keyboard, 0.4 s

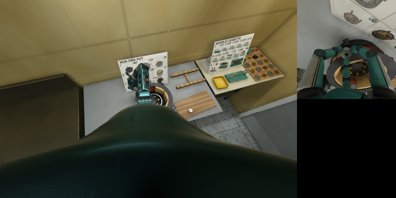R -106 777 444, 0 100 0, 98 0 18, 26, tips 0 -21 153, 18 11 153, -18 10 153. Base. Camera 911, 0 91 41, 100 0 0

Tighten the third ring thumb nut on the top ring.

> s1 e50 x19 thumb 0 24 -15 index -27 -16 -22 middle 27 -16 -22
